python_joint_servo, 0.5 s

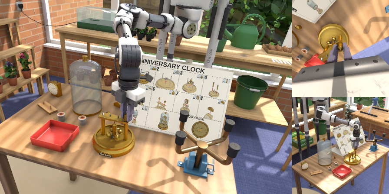R joints 40 100 -103 76 103 -80 50, 849 -33 133, -1 0 -100, 28 96 -1, 18. Torso joints 654. Base. Camera 1404 225 567, -82 -29 -50, -38 92 9
arm.servo_j([0.694, 1.750, -1.799, 1.325, 1.803, -1.405, 0.874])
arm.gripper.move(0.018)
torso.move(0.654)
base.move(0.000, 0.000, 0.000)

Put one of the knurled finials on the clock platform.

arm.servo_j([0.684, 1.798, -1.867, 1.331, 1.862, -1.351, 1.962])
arm.gripper.move(0.011)
